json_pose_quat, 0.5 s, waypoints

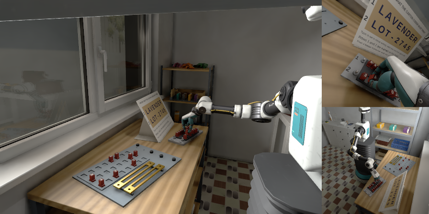R 466 -623 75, 0 0 -100, 92 -39 0, 5, tips 15 30 125, 16 58 126, 6 44 70, -10 40 62, -21 39 56. Base. Camera 346 625 544, 22 -94 -25, -97 -24 2
{"arm": {"position": [0.466, -0.623, 0.075], "rotation": [0.001, -0.833, -0.553, 0.002], "gripper": 0.005, "thumb": [0.015, 0.030, 0.125], "index": [0.016, 0.058, 0.126], "middle": [0.006, 0.044, 0.070], "ring": [-0.010, 0.040, 0.062], "little": [-0.021, 0.039, 0.056]}, "base": [0.000, 0.000, 0.000]}

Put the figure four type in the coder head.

{"arm": {"position": [0.467, -0.623, 0.046], "rotation": [0.001, -0.833, -0.553, 0.001], "gripper": 0.000, "thumb": [0.015, 0.034, 0.124], "index": [0.016, 0.055, 0.125], "middle": [0.006, 0.043, 0.069]}}
